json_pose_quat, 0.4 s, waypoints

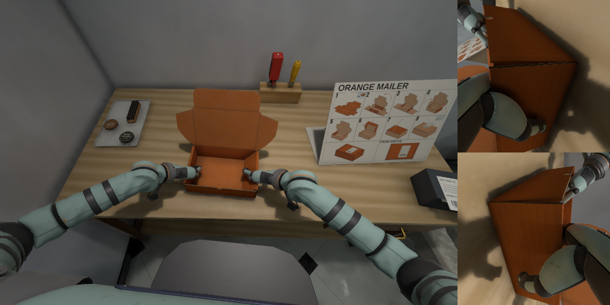R 430 -66 36, 64 2 -77, 2 100 4, 41, tips 13 29 103, 17 85 106, 3 80 105. L 429 177 23, 63 4 -78, -8 100 -1, 3, tips 9 -31 104, 18 -46 104, 3 -48 104. Base. Head 5 52. Camera 103 6 654, 55 6 -83, 9 -100 -1
{"right": {"position": [0.430, -0.066, 0.036], "rotation": [0.339, 0.014, 0.940, 0.017], "gripper": 0.041, "thumb": [0.013, 0.029, 0.103], "index": [0.017, 0.085, 0.106], "middle": [0.003, 0.080, 0.105]}, "left": {"position": [0.429, 0.177, 0.023], "rotation": [0.332, -0.038, 0.942, 0.008], "gripper": 0.003, "thumb": [0.009, -0.031, 0.104], "index": [0.018, -0.046, 0.104], "middle": [0.003, -0.048, 0.104]}, "base": [0.000, 0.000, 0.000], "head": [0.090, 0.909]}

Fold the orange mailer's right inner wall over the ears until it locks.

{"right": {"position": [0.431, -0.070, 0.035], "rotation": [0.338, 0.014, 0.941, 0.016], "gripper": 0.040, "index": [0.017, 0.083, 0.106], "middle": [0.003, 0.079, 0.105]}, "left": {"position": [0.430, 0.178, 0.012], "rotation": [0.341, -0.034, 0.940, 0.007], "gripper": 0.000, "thumb": [0.017, -0.064, 0.086], "index": [0.016, -0.028, 0.094], "middle": [0.004, -0.039, 0.099]}, "head": [0.087, 0.906]}
